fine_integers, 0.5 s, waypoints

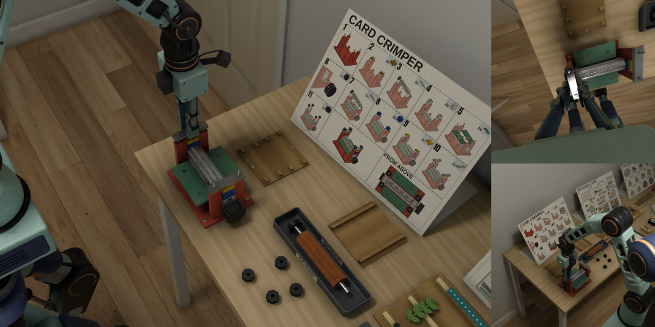R 449 17 142, 1 0 -100, -4 -100 0, 17. Base. Camera 63 -766 1104, 35 51 -78, 83 -56 1
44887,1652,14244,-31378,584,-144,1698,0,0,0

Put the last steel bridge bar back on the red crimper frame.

44913,1647,12954,-31377,586,-153,19,7,-13,3
